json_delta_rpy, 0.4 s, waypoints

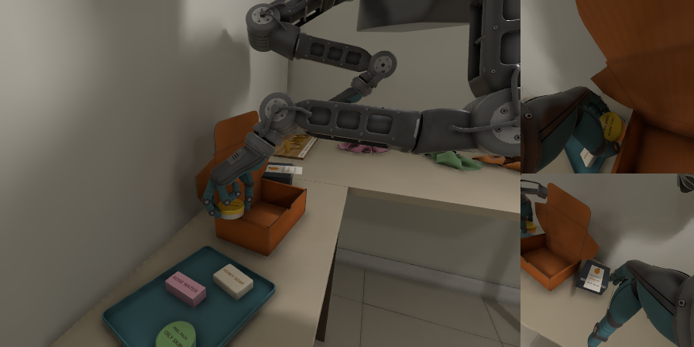R 133 -54 195, 6 12 -99, 89 -46 -1, 96, tips 15 -12 123, 21 106 124, 4 106 125, -13 107 122. L 450 203 113, 0 0 -100, -97 -23 0, 50, tips 15 -13 124, 23 -79 126, 6 -78 125, -10 -42 56. Base. Camera 454 733 419, -12 -91 -40, -99 13 0

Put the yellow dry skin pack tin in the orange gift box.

{"right": {"position": {"x": 0.0, "y": -0.1, "z": 0.1}}, "left": {"position": {"x": -69.5, "y": -72.7, "z": -5.3}, "rotation": {"roll": 0.0, "pitch": 0.2, "yaw": 7.0}, "grip": 0.36, "thumb": {"thumb_x": 1.2, "thumb_y": -19.3, "thumb_z": -2.7}, "index": {"index_x": -0.5, "index_y": 12.0, "index_z": -2.2}, "middle": {"middle_x": 0.8, "middle_y": 9.6, "middle_z": -2.1}, "ring": {"ring_x": 0.0, "ring_y": 0.0, "ring_z": -0.1}}, "base": {"forward": -0.1, "left": -0.2, "turn_left": 0.0}}
